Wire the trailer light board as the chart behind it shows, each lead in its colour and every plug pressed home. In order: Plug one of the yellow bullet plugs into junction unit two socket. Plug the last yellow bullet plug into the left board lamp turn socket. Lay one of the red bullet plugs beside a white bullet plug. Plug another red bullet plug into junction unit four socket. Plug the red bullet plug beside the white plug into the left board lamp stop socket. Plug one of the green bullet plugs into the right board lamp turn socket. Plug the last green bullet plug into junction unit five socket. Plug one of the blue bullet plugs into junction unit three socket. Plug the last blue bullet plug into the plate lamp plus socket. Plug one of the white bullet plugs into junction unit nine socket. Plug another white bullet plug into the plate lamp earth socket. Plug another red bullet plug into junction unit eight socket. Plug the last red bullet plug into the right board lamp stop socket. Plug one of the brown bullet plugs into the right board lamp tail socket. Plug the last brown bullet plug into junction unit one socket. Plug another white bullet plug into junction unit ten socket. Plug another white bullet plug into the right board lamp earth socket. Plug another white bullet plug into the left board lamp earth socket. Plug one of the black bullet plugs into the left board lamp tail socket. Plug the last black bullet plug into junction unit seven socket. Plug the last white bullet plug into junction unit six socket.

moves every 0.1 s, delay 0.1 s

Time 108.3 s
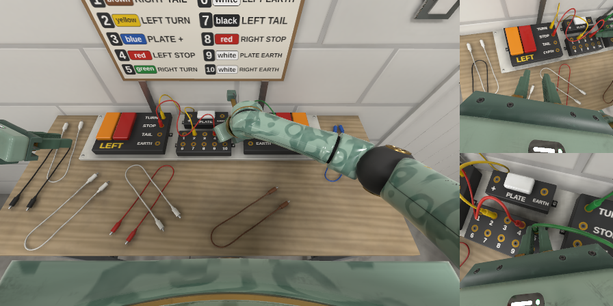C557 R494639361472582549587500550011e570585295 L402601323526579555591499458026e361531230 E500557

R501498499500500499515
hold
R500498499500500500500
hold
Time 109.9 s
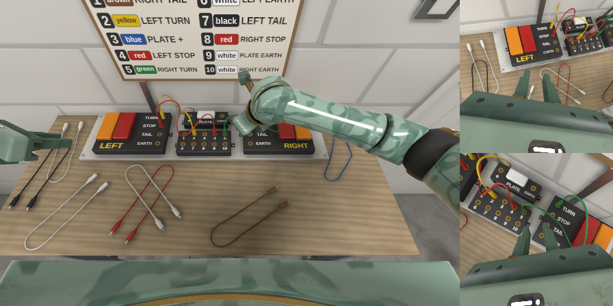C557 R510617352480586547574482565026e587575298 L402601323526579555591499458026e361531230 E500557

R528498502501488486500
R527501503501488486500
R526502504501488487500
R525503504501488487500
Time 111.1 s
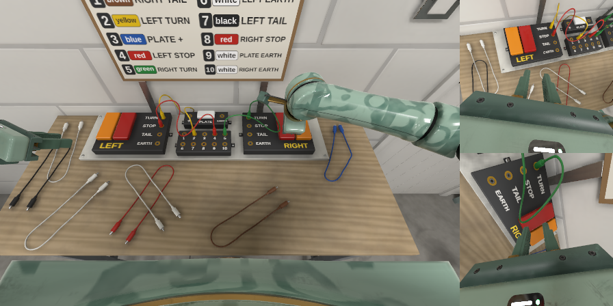C557 R542620357507587549505451587026e601565295 L402601323526579555591500458026e361531230 E500557

R521502504501489487500
R522502504501488487500
R522502504502488487500
R521502504502488487500
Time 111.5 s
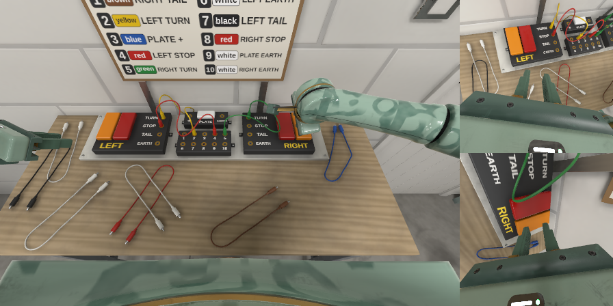C557 R553621359515583554476450583026e606563293 L402601323526579555591500458026e361531230 E500557

R521502504501488487500
R521502505501488487500
R521503505501488487500
R521502505502488487500
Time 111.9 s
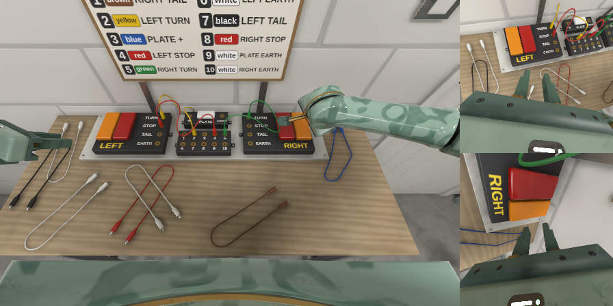C557 R562623361521578559452456575026e609561290 L402601323526579555591500458026e361531230 E500557

R522502504502488486500
R522502504501488487500
R523502505501488487500
R523503505502488487500
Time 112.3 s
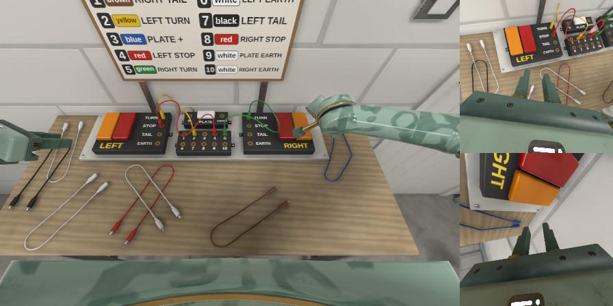C557 R572624364524572565430466563026e613560287 L402601323526579555591500458026e361531230 E500557

R524504505502488487500
R525505505501488487500
R525505506501488487500e508493494
R526508506501488487500
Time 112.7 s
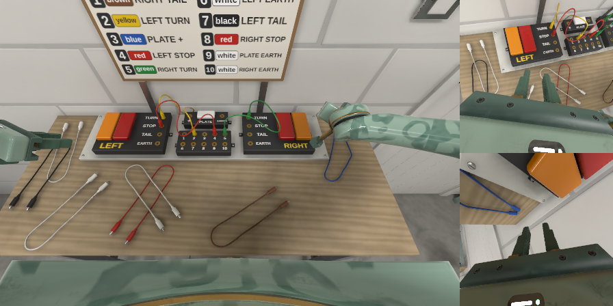C557 R583626367525565572414481548026e617558284 L402601323526579555591500458026e361531230 E500557

R526511506502488487500
R526516505502488488500
R524521504501489489500
R517521503501492492500
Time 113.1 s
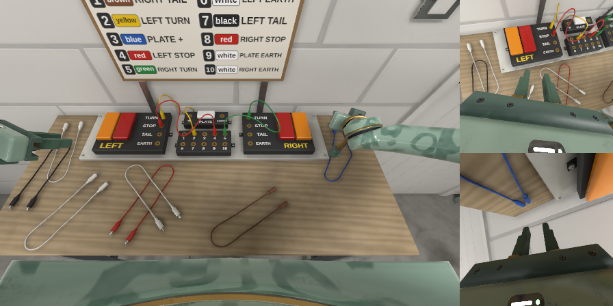C557 R595634369523559578405497531026e619559281 L402601323526579555591500458026e361531230 E500557

R508516502
R503510500500499499500
R501504500
hold
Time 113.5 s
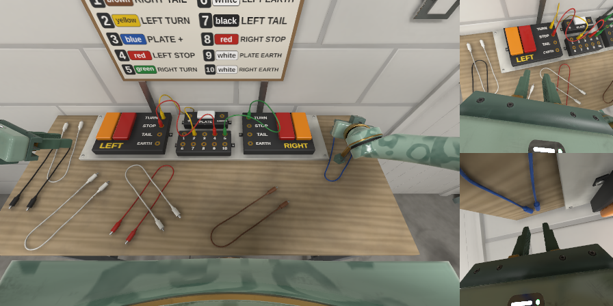C557 R597638370523557579404500527026e618561281 L402601323526579555591500458026e361531230 E500557

hold
hold
R498509505499501500495
R496519510498502501500
R495523509
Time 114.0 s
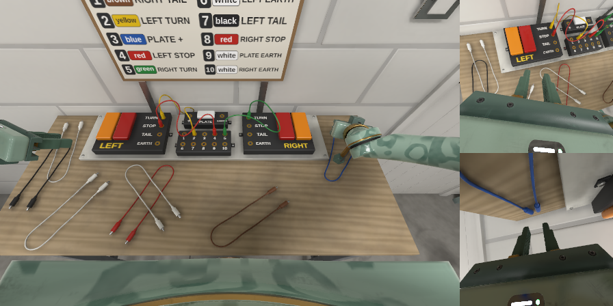C557 R596642372523558578404500529021e614564284 L402601323526579555591500458026e361531231 E500557

R497521505499501500500
R498515501
R499510500
R500505500
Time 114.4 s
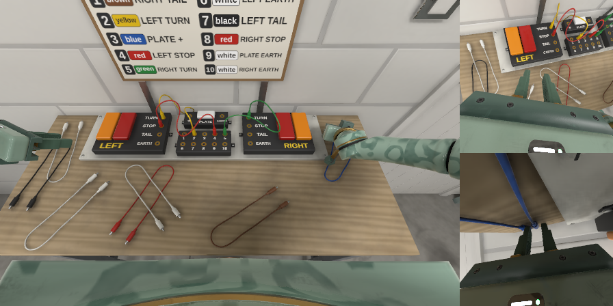C557 R595650374524559577405500530021e610569286 L402601323526579555591500458026e361531230 E500557

hold
hold
hold
hold
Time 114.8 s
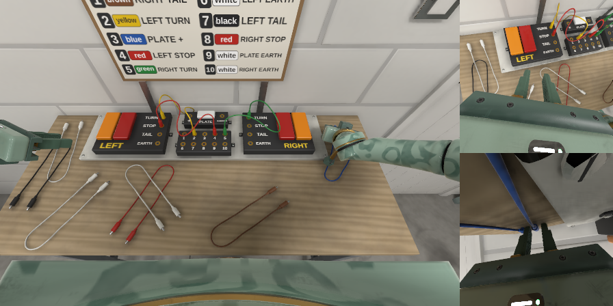C557 R595650374524559577405500530021e610569286 L402601323526579555591500458026e361531231 E500557

hold
hold
hold
R500502500499500500479
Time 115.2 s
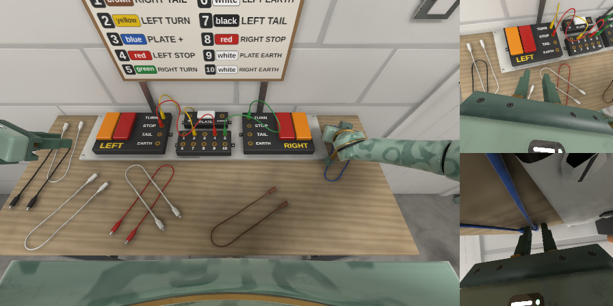C557 R595650374524559577405500530021e610569286 L402601323526579555591500458026e361531231 E500557

hold
hold
hold
hold
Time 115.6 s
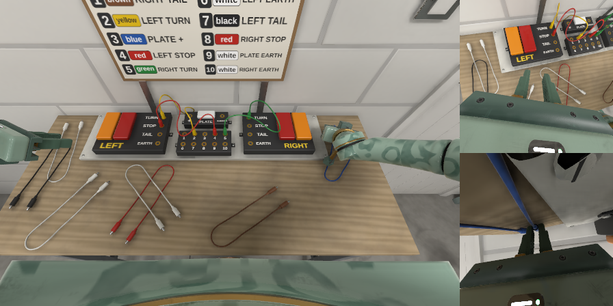C557 R595650374524559577405500530011e610569286 L402601323526579555591500458026e361531231 E500557

hold
R502487499
R500471498499502502500
R493459495500506506500e516476496
R484458489500510510500e514478496
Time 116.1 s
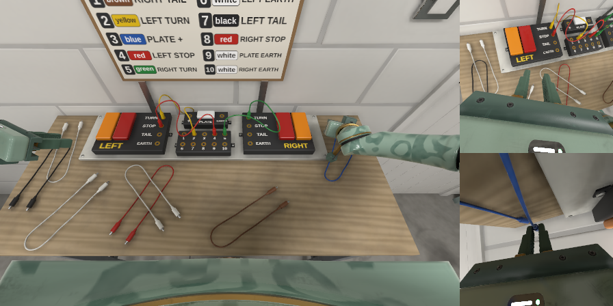C558 R594642373524561576405498532011e613565285 L402601323526579555591500458026e361531230 E500557

R475466484500512512500e508487497
R468477481500512513500e502496499
R466487479500513514500e497503502
R465493478500513514500e494507504
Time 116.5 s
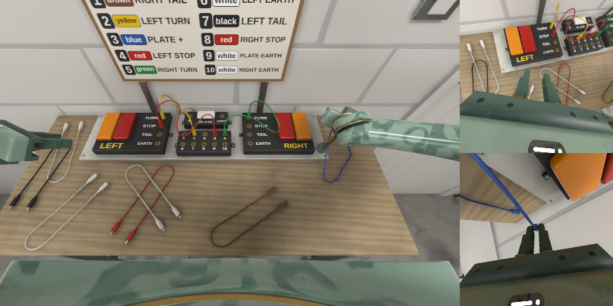C557 R581629364526566570416479550011e616560284 L402601323526579555591500458026e361531231 E500557

R467496480500513513500
R468498481500513513500
R469498481500513514500
R471498482500513513500
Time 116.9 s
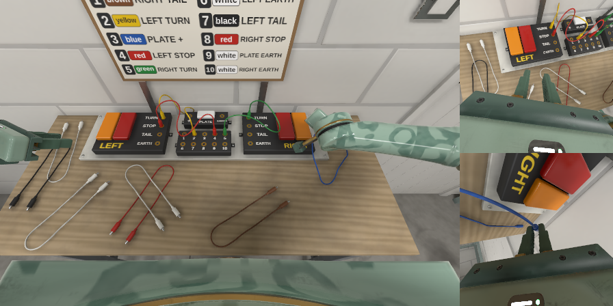C557 R567627355525572565434464566011e613564286 L402601323526579555591500458026e361531230 E500557

R472498483500513513500
R471499483500512513500
R472498483500512514500e489509505
R473498483500513513500e488508506
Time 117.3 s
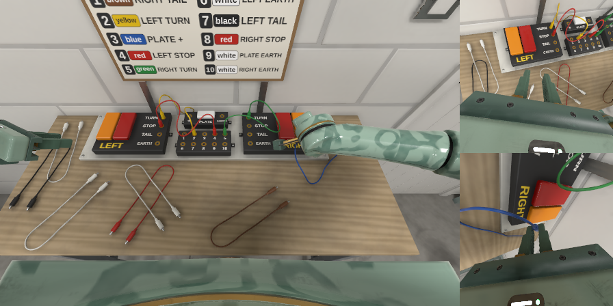C557 R556627349523576561453454575011e609568287 L402601323526579555591500458026e361531230 E500557

R473498483500513513500
R473498484500513513500
R473499484500513514500
R473499484500512514500
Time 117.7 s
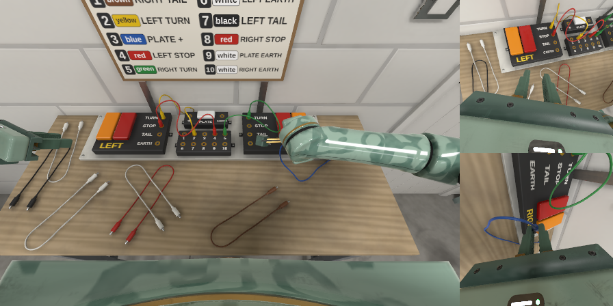C557 R542626340518581555483447583011e602574289 L402601323526579555591500458026e361531230 E500557

R474498484500512513500
R474498484500513513500
R473498484500513514500
R473498484500513514500
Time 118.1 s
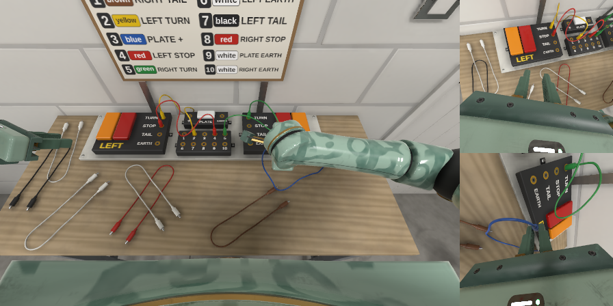C557 R531625333511585552511447584011e595579290 L402601323526579555591500458026e361531230 E500557

R473498484500512513500e484511501
R473498484500512513500e483511501
R473497484500513513500e482513499
R472497484500513513500e481514497
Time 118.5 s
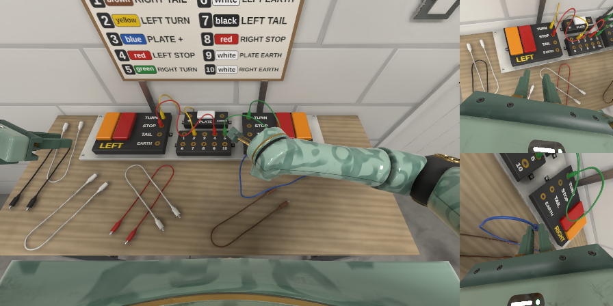C557 R519624326504586550537452579011e588585290 L402601323526579555591499458026e361531230 E500557

R471498483500512514500
R471497483500512514500
R471497483500512513500
R469497483500513513500
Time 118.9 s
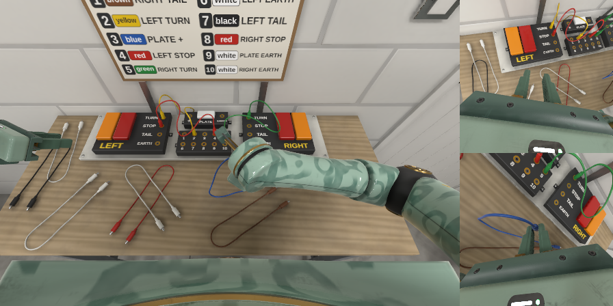C557 R506623319496587550560462570011e578592287 L402601323526579555591500458026e361531230 E500557

R467497486500513514500
R466498490501512514500
R465499501501512514500e474505499
R466500513500512514500e476499504
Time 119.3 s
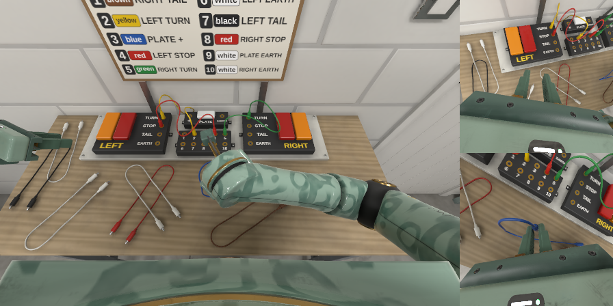C557 R491622315489585551580477556011e566597284 L402601323526579555591500458026e361531231 E500557

R472502528500512514500e483494508
R480504540500512513500e490490511
R487506547500511513500e494489513
R490509550500510512500e495488513
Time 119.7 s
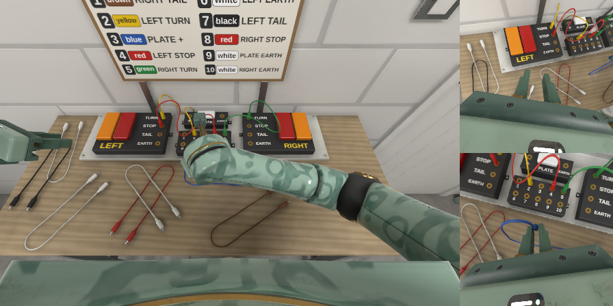C557 R481624331483583553592494539011e560594288 L402601323526579555591500458026e361531230 E500557

R492513550501506507500e492486513
R494516549e489485513
R497516542e489487512
R499513534
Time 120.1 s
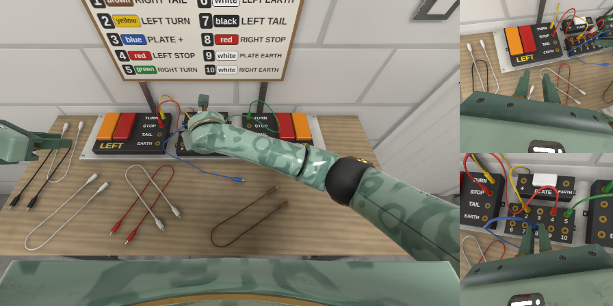C557 R477631351481582554594500534011e555588294 L402601323526579555591499458026e361531230 E500557

R500507526
R501502518
R501500509
R501500504
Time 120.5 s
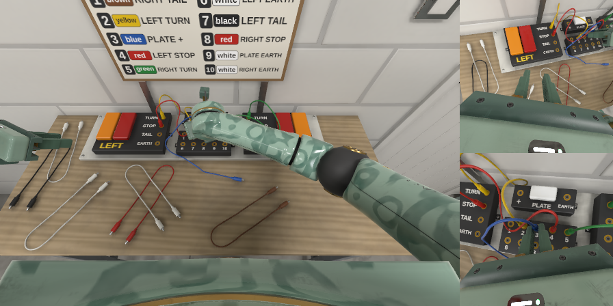C557 R477634359480581555594500534011e552585296 L402601323526579555591500458026e361531230 E500557

hold
hold
hold
hold
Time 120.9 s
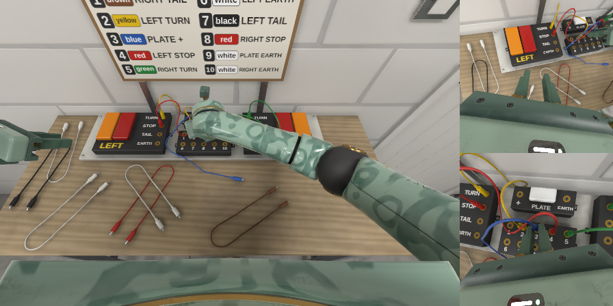C557 R477634360480581555594500534011e552585296 L402601323526579555591500458026e361531230 E500557

hold
R501499500
hold
hold
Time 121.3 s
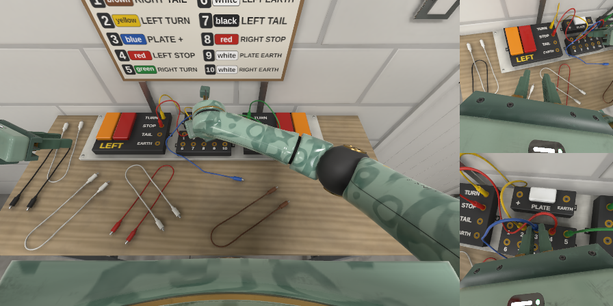C557 R477634360480581555594500534011e552585296 L402601323526579555591500458026e361531230 E500557

hold
hold
hold
R500503500
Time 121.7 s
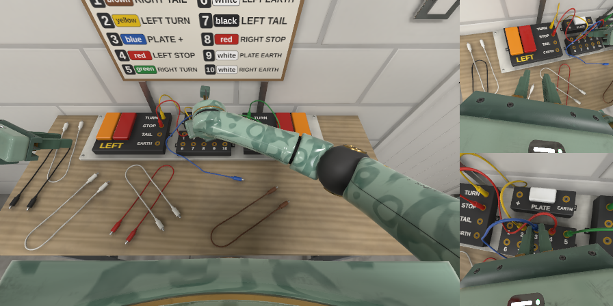C557 R477634360480581555594500534011e552585296 L402601323526579555591500458026e361531230 E500557

R500506500
R500507499
R500507499
R500510499
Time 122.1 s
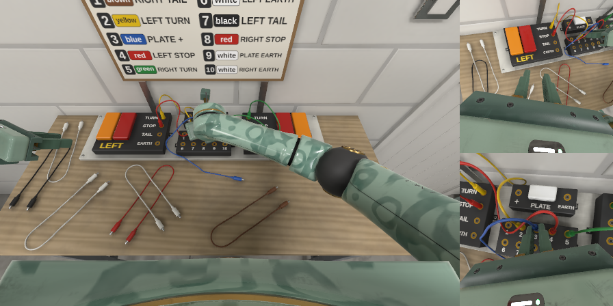C557 R477637360480581555594500534011e551585295 L402601323526579555591500458026e361531230 E500557

R500512499
R502514500
R502516500
R502514500
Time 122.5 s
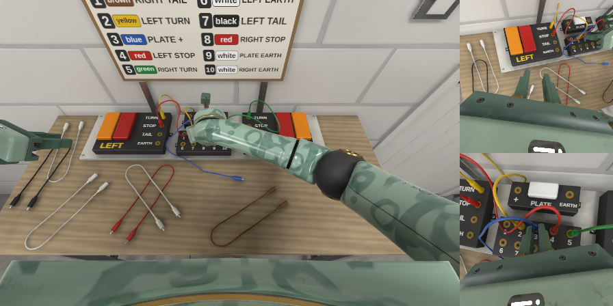C557 R477639360479580556594500534011e551587295 L402601324526579555591500458026e361531231 E500557

hold
R502512500
hold
R502510500
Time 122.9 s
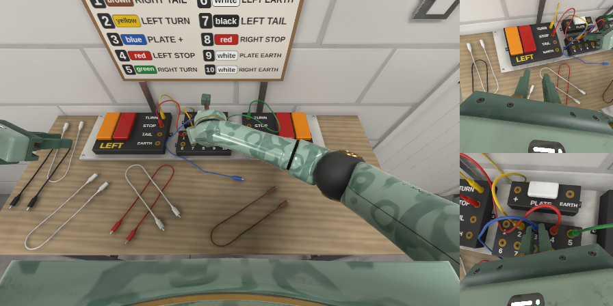C557 R477639360479580557594500534011e551587295 L402601324526579555591500458026e361531231 E500557

R502505500
R501499500
R501498500
hold
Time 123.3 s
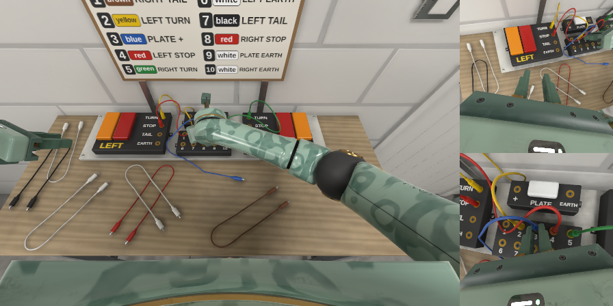C558 R477639359480581554594500534011e551586294 L402601323526579555591499458026e361531230 E500557

hold
hold
R501498500500500500515
hold
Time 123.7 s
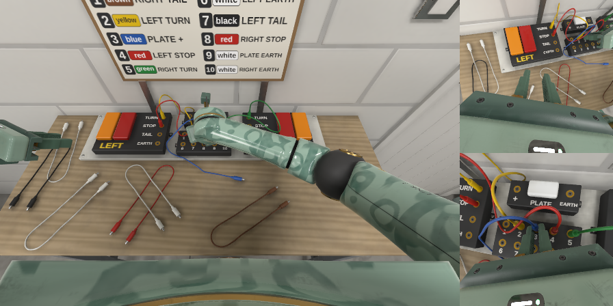C558 R477639360480582554594500534013e551586294 L402601323526579555591499458026e361531230 E500557

hold
hold
hold
hold
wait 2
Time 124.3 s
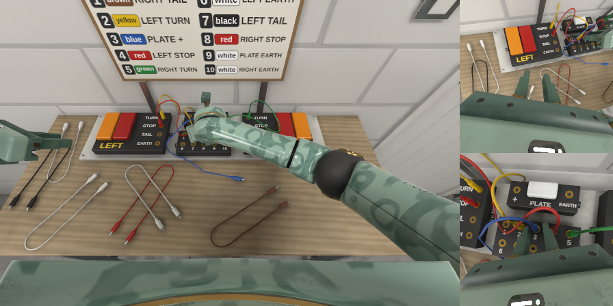C557 R477639360480581554594500534026e551586294 L402601323526579555591500458026e361531230 E500557

R500500499
hold
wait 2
R502487493e508499502 L513503500497498498500
R505473486e515499502 L527507500493494496500
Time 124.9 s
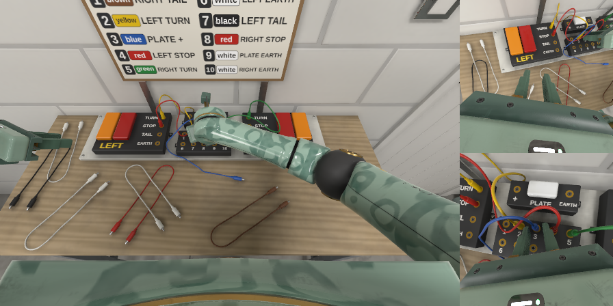C557 R477639360480581554594500534026e551586294 L402601323526579555591500458026e361531230 E500557

R511463480e521501501 L535509500490491495500
R516459477e524501500 L538509500488490495500
R525461477e529501499 L536509500487489494500
R534465479500500500500 L534508500487489493500
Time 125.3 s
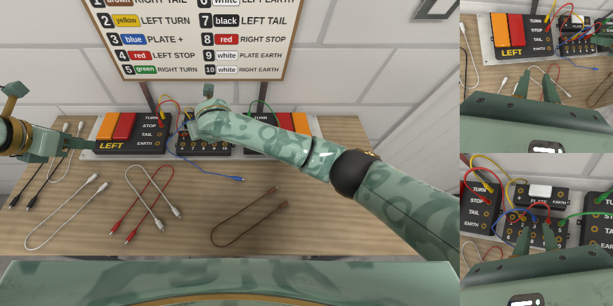C557 R481624352480581555594500535026e559586295 L416605323526585547595488470026e361538241 E500557

R542474481 L532507500487489493500
R548482484500499500500 L530507499487489494500
R551489487 L529507499486489493500
R553493488500499500500 L528507499486489493500e511511528
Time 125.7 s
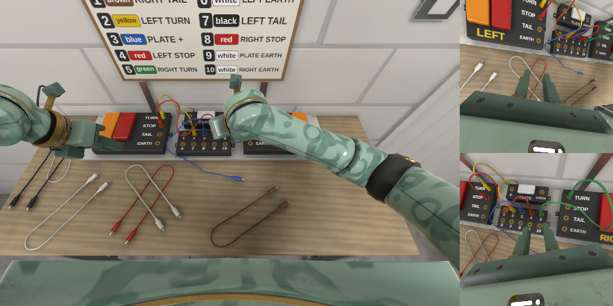C557 R502611343479581555593500536026e582587290 L432609323528591531596472493026e365549257 E500557

R554494488 L528506499487488493500
R554494489500499500500 L528505499487489493500
R554494489 L526506498487489493500
R554494489501499500500 L526506499487489494500
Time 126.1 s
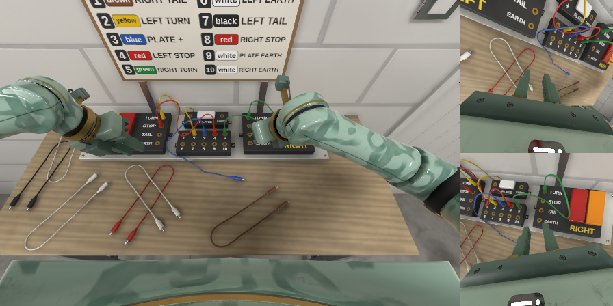C557 R522609338478580555593500537026e599584283 L443611323533592519592464513026e369552266 E500557

R553495489 L526505499487489494500
R554495489500499500500 L526504499487489493500
R554494489500499500500 L526504499487489493500
R554494488500499500500 L526505499487489493500
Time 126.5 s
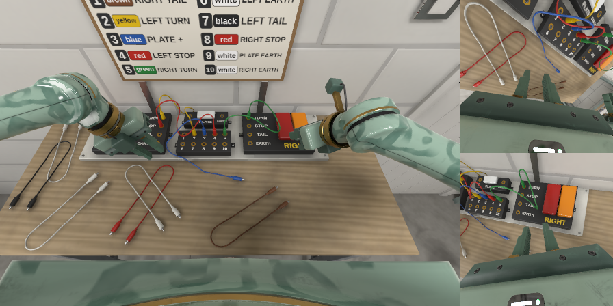C557 R548606333476580556592500539026e625569263 L456614323541591505583460539026e376557276 E500557

R552494488500498500500 L526505499487489493500
R553494489 L526505499487489493500
R553495489500499500500 L526504500487489493500
R553494489 L526504500487489493500
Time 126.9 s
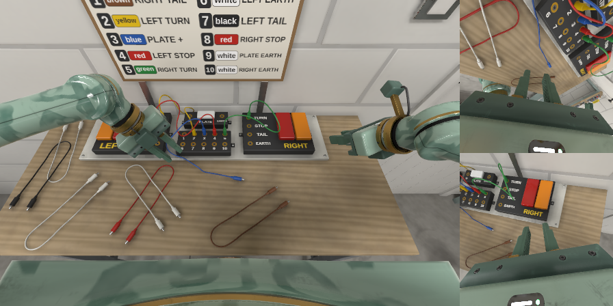C557 R572604328475579556591500541026e637546246 L467616323550586494570463560026e383562282 E500557

R552494488500499501500 L527504500487489493500
R548494489 L528505500487489493500
R538495492e497470484 L528506500487489493500
R526497495 L528507500487488493500
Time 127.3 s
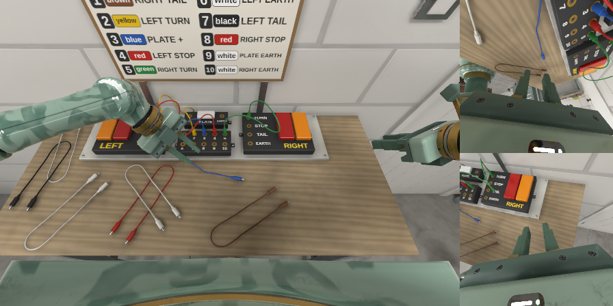C557 R593602324474579556591500542026e637526235 L480619323561578486555471578026e389567287 E500557

R513498497 L529508501487489493500
L530510501487489493500
L530514501487489494500
L529519501487489494500
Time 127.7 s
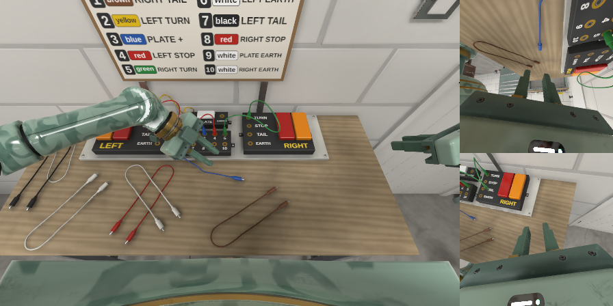C557 R599601323474579556591500542026e637523233 L491622323570570483540482590026e395572289 E500557

L526526501488489493500
L522531501489489494500
L514527501493493496500
L507520500497497498500
